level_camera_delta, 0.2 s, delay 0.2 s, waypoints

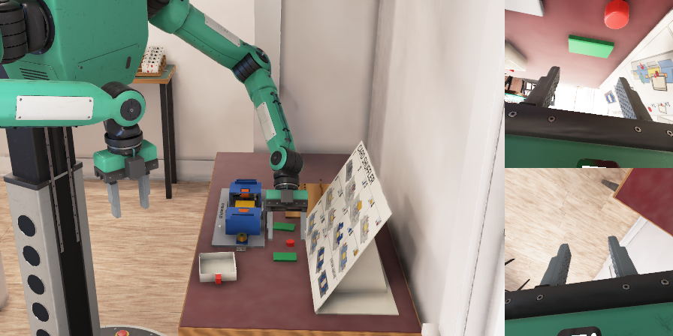R -234 572 1092, 1 100 1, 79 -1 62, 50. L 93 842 1444, -2 71 -70, 100 0 -3, 74. Base. Camera 902, 0 41 91, 100 0 0

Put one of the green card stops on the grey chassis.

R500500500500500500500 L500504500500500500500 B500500500
